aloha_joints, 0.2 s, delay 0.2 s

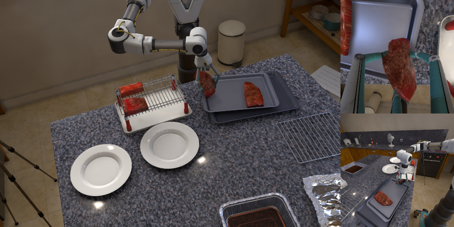R joints 79 31 -88 108 -105 79 13, 448 21 59, 12 15 -98, -43 -88 -19, 35, tips 0 -26 201, 22 20 200, -14 7 199. Torso joints 455. Base. Camera 1710 -300 1258, -68 6 -73, 16 98 -7
[1.379, 0.545, -1.541, 1.878, -1.836, 1.378, 0.231, 0.20, 0.000, -0.026, 0.201, 0.022, 0.020, 0.200, -0.014, 0.007, 0.199, 0.455, 0.000, 0.000, 0.000]

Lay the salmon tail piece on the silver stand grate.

[1.367, 0.513, -1.525, 1.868, -1.889, 1.432, 0.573, 0.12, 0.000, -0.019, 0.199, 0.019, 0.011, 0.199, -0.013, 0.007, 0.199, 0.455, 0.000, 0.000, 0.000]
